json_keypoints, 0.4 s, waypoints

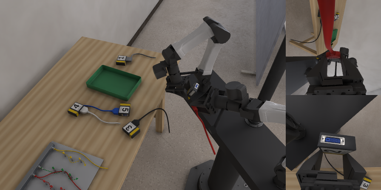R 196 -238 133, -17 31 -93, 72 69 10, 60. L 278 -70 253, 46 -80 -38, 46 -15 88, 39. Camera 724 499 1096, -24 -64 -73, -92 39 -4
{"right": {"points": [216.9, -275.0, 245.4, 167.3, -265.0, 129.5, 224.8, -210.2, 137.1]}, "left": {"points": [223.3, 26.3, 298.2, 291.8, -74.7, 278.7, 264.8, -65.6, 226.8]}}

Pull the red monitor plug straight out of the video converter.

{"right": {"points": [230.1, -333.1, 223.7, 186.6, -363.5, 110.6, 247.5, -331.1, 100.0]}, "left": {"points": [245.3, -2.1, 272.5, 312.6, -94.5, 228.4, 272.3, -97.4, 200.4]}}
